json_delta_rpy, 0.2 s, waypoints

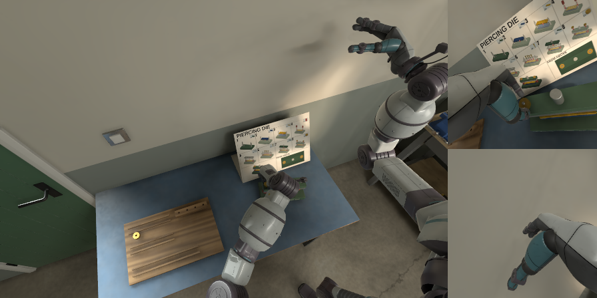R 622 -470 741, 93 36 0, 36 -93 6, 119, tips 21 -14 152, 30 130 154, 6 130 155. L 627 -149 131, 0 0 -100, -93 37 0, 19, tips 21 -30 153, 23 -85 154, 9 -55 93. Base. Camera 418 318 1156, 41 -37 -83, -71 -71 -3

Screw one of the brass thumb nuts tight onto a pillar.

{"right": {"position": {"x": 0.0, "y": -0.2, "z": 0.1}, "thumb": {"thumb_x": -0.2, "thumb_y": 0.1, "thumb_z": 0.0}, "index": {"index_x": 0.0, "index_y": -0.1, "index_z": 0.0}, "middle": {"middle_x": -0.1, "middle_y": -0.1, "middle_z": 0.0}}, "left": {"position": {"x": 1.9, "y": 1.2, "z": -0.5}, "thumb": {"thumb_x": 0.6, "thumb_y": -1.0, "thumb_z": 0.0}, "index": {"index_x": -0.1, "index_y": -0.2, "index_z": 0.0}}, "base": {"forward": 0.1, "left": 0.0, "turn_left": 0.0}}
